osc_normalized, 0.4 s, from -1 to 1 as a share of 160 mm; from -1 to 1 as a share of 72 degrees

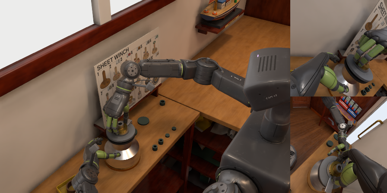R 536 29 175, -1 -2 -100, -3 100 -2, 47, tips 14 12 124, 24 74 125, 6 74 125, -10 40 64, -21 39 58. L 545 94 107, -11 -90 -42, -99 12 2, 88, tips 15 4 124, 24 -98 125, 6 -99 125, -10 -40 66, -22 -39 59. Base. Camera -52 669 979, 47 -64 -61, -81 -59 0

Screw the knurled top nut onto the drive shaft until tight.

[0.009, -0.002, 0.003, 0.001, -0.003, -0.201, 0.36, 0.005, 0.033, -0.014, -0.001, -0.031, -0.009, 0.000, -0.032, -0.005, 0.000, 0.000, -0.017, 0.006, 0.008, -0.010, 0.000, 0.000, 0.000, 0.000, 0.000, 0.000, -0.84, 0.000, 0.000, 0.000, 0.000, 0.000, 0.000, 0.000, 0.000, 0.000, 0.000, 0.000, 0.000, 0.000, 0.000, 0.000, 0.000, 0.000, 0.000]
